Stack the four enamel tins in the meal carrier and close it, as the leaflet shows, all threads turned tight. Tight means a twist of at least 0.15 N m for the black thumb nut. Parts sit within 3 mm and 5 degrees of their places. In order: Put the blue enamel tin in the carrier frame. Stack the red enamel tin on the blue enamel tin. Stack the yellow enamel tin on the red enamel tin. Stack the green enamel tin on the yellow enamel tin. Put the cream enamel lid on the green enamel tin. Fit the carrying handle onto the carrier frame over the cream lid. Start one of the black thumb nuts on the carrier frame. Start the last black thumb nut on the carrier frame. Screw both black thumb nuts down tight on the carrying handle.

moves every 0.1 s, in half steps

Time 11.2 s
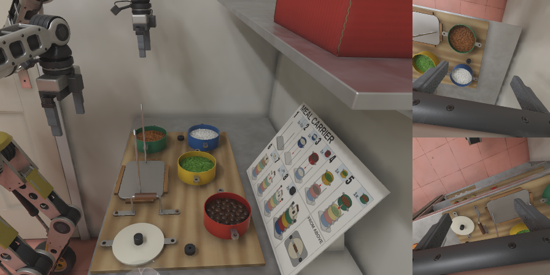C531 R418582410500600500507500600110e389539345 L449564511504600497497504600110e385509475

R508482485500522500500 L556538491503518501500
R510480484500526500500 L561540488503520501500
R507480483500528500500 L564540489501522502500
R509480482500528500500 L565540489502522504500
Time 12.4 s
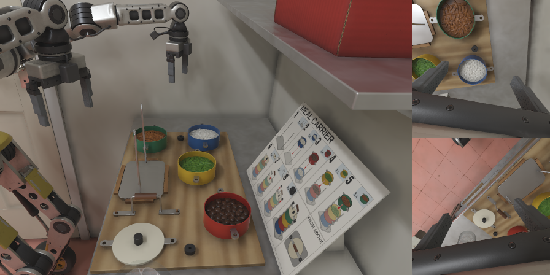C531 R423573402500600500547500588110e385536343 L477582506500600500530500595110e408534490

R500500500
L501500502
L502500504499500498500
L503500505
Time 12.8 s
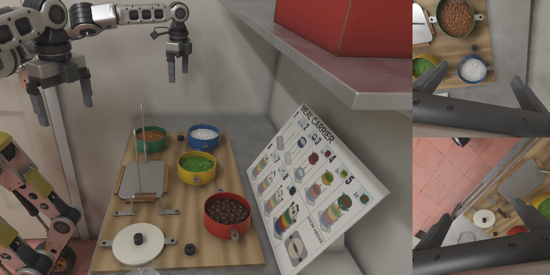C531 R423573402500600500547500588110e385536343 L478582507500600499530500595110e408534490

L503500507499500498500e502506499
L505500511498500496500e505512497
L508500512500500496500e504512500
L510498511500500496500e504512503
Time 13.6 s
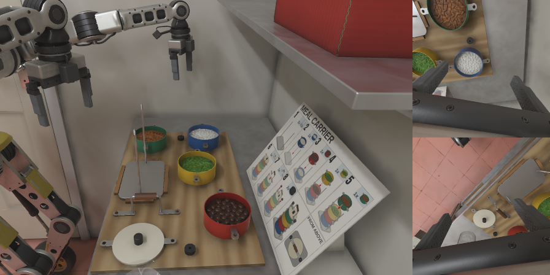C531 R423573402500600500547500588110e385536343 L481581511507600498533500594110e410539491

L517494507500508491500e505522502
L517494503500512491500e506522504
L517494498503514492500e506524504
L517494494505516491500e510524502
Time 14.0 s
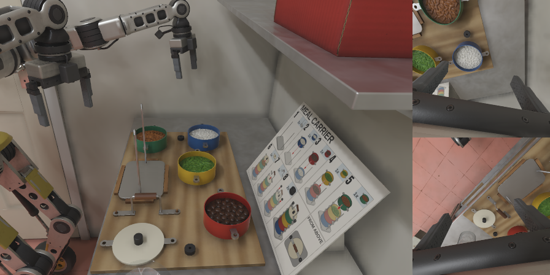C531 R423573403500600500547500588110e385536343 L485580512514599498540496592110e411544491

L518498487505520491500e509526500
L517500481504522494500e504526503
L515504475504524494500e506526499
L512508470505526496500e502528495
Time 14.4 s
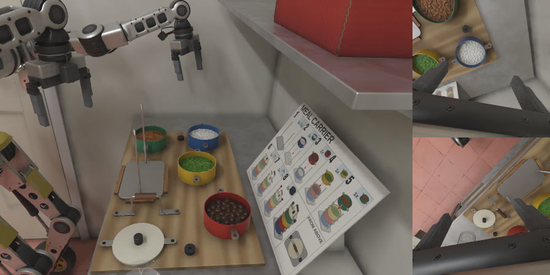C531 R423573403500600500547500588110e385536343 L489580507519598499556490582110e412549491

L511512464505528497500e501530497
L508518461506530499500e505526497
L504524458505532502500e501528497
L501528455506532504500e501528497
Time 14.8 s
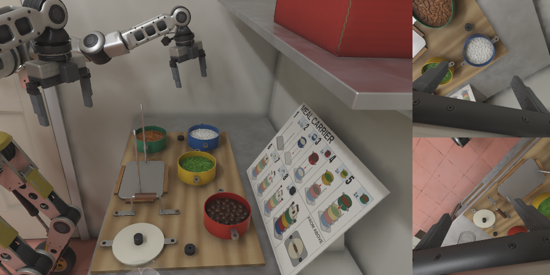C531 R423573403500600500547500588110e385535343 L490583500519598499571487569110e413555491

L497532457504530505500e501530497
L493536457503530507500e501526497
Re500500500 L491536458503528507500e501524497
Re500500500 L487538460504526509500e501522497
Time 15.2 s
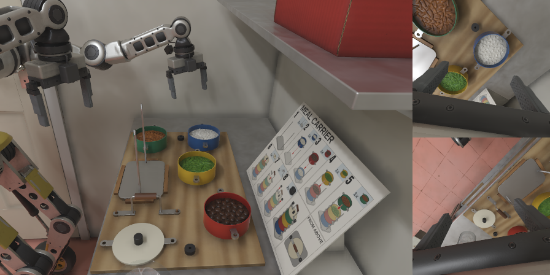C531 R423573402500600500547500588110e385536343 L488592489513599500586489549110e413561490

Re500500500 L485536465503524510500e499520498
L485536469502522508500e501522497
L487532473502520508500e496518497
L486530476502518508500e500514500
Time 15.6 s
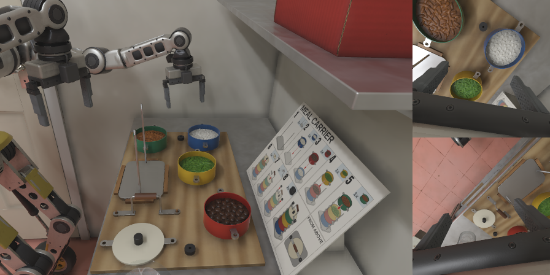C531 R423573402500600500547500588110e385535343 L485599483506600500594494535110e413565489

L487526482502514508500
L489520487501510506500
L492514488500508504500
L497508493
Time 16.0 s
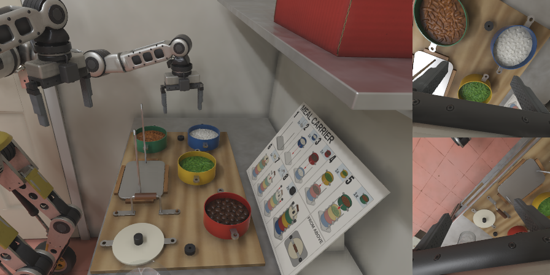C531 R423573402500600500547500588110e385535343 L483603480502600501596498528110e413567489

L499502498
hold
hold
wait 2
L502494499499500498500
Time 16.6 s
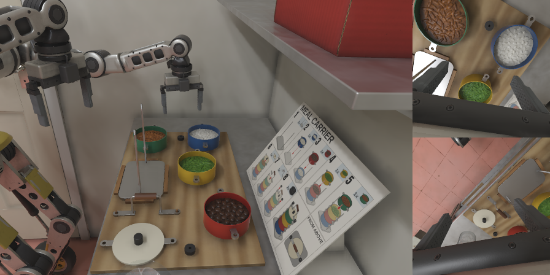C531 R423573402500600500547500588110e385535343 L483603480502600500596498528110e413567489

L505482497497500495500
L511468495497502490500e504494509
L516454492497502488500e502482514
Re498498501 L518442491495502485500e504480513
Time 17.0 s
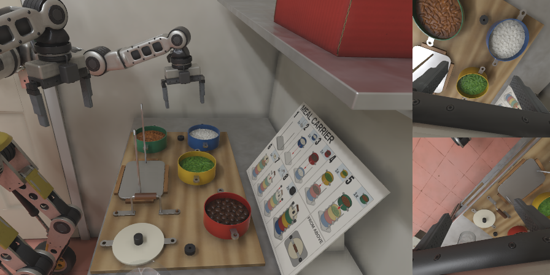C531 R423573402500600500547500588110e385536343 L486596479510600498596491527110e413565490

L516432483494504483500e502478513
L514422478495508480500e502476514
L509420473495510480500e502474513
L502416468495514480500e502474514
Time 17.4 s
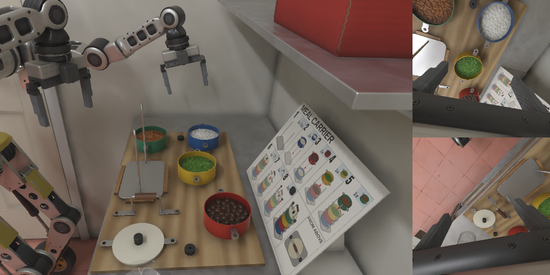C531 R423573402500600500547500588110e385535343 L488579474523597493595478522110e414560493

L494416461496516482500e500470518
L485424454497518484500e500472522
L475436452498520487500e501470524
L466450452501524493500e498472523
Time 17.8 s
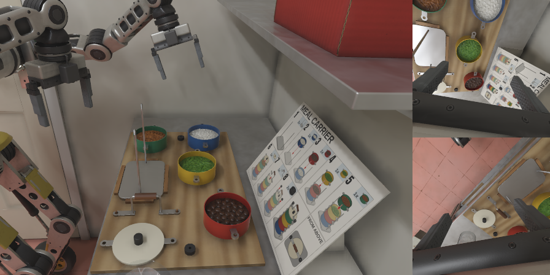C531 R423573402500600500547500588110e385535343 L484564464533594488594468508110e414554497

L456464455504524498500e498468523
L449480458506522504500e496468524
L445496464509520509500e493470523
L444510471509520514500e494472520
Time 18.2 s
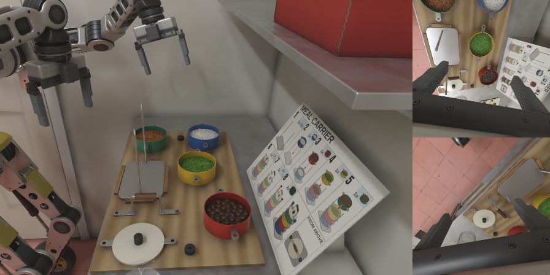C531 R423573402500600500547500588110e385535343 L475560456529595488595470493110e413548502

L442520481510518517500e494474520
L442526490510514520500e494476520
L445528497510510520500e494478520
L451528504510506520500e493482519
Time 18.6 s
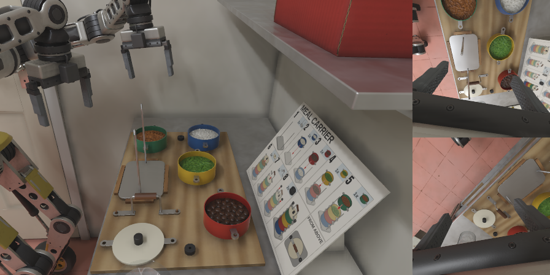C531 R423573402500600500547500588110e385535343 L463565454516599494597483481110e412543507

L456528506508504521500e494484514
L464524508507502519500e494488512
L471520509505502515500e496490511
L479512508504502509500e497492508
